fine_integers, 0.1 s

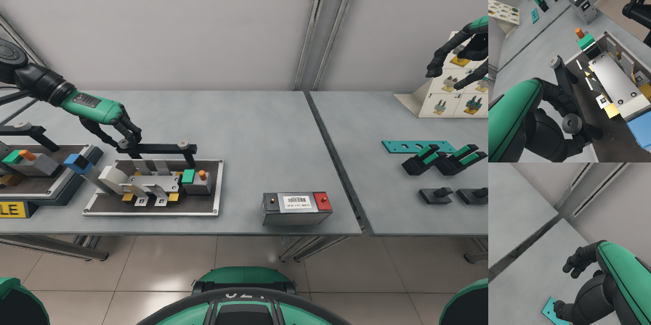R 496 -439 274, -1 -1 -100, 98 18 -1, 42, tips 15 18 124, 24 76 126, 6 75 125, -10 40 66, -22 39 59. L 449 329 119, 0 -1 -100, -3 100 -1, 36, tips 15 -21 124, 24 -72 125, 6 -72 125, -10 -39 65, -22 -40 58. Base. Head 0 45. Camera 136 0 436, 61 0 -79, 0 -100 0
49636,-43865,27371,-20148,-24102,169,4200,1494,1843,12402,2408,7553,12554,610,7534,12542,-1024,4014,6576,-2174,3941,5940,44947,32897,11912,504,-31403,114,3564,1508,-2136,12426,2389,-7213,12495,594,-7188,12518,-969,-3920,6512,-2195,-3975,5776,0,0,0,12,7804

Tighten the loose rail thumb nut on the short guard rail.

49650,-43885,27354,-20151,-24105,178,4200,1510,1798,12405,2408,7645,12552,608,7604,12543,-1029,4006,6570,-2121,3940,5894,44983,32901,11879,7579,-30583,116,3499,1501,-2078,12445,2388,-7219,12492,591,-7128,12539,-970,-4026,6540,-2095,-3875,5976,1,2,-2,17,7801
